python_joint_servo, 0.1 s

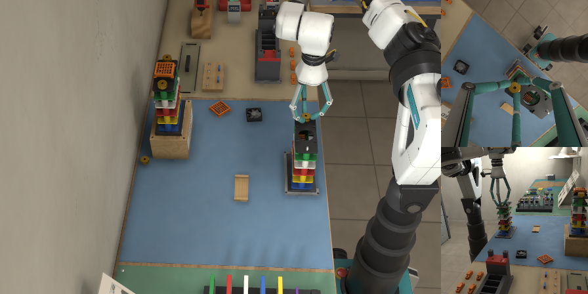R joints 112 64 -99 140 -76 90 156, 268 -189 196, -1 0 -100, -17 99 0, 19, tips 0 -15 198, 16 3 199, -11 12 199. Torso joints 382. Base. Camera 435 868 1283, 5 -65 -76, -100 -4 -2
arm.servo_j([1.961, 1.115, -1.728, 2.447, -1.332, 1.569, 2.722])
arm.gripper.move(0.019)
arm.move_thumb(0.000, -0.015, 0.198)
arm.move_index(0.016, 0.003, 0.199)
arm.move_middle(-0.011, 0.012, 0.199)
torso.move(0.382)
base.move(0.000, 0.000, 0.000)

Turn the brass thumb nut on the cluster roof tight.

arm.servo_j([1.963, 1.118, -1.727, 2.445, -1.335, 1.566, 2.822])
arm.gripper.move(0.004)
arm.move_thumb(0.001, -0.003, 0.194)
arm.move_index(-0.013, 0.006, 0.190)
arm.move_middle(0.000, -0.012, 0.191)
